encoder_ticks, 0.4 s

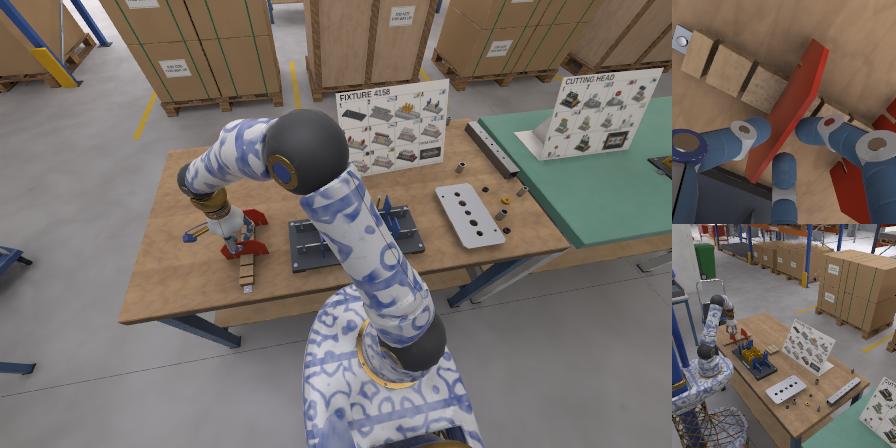R joints -34 35 16 96 -12 52 55, 403 349 95, 0 0 -100, 100 -1 0, 21, tips 0 -19 147, 16 9 146, -16 9 146. Torso joints 522. Base. Camera 9 138 714, 54 -10 -83, -18 -98 0
1664,2441,2232,3137,1913,2635,2677,21,0,-19,147,16,9,146,-16,9,146,522,0,0,2048

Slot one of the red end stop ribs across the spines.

1661,2453,2228,3144,1909,2615,2680,22,0,-19,147,16,9,146,-17,10,146,522,0,0,2048
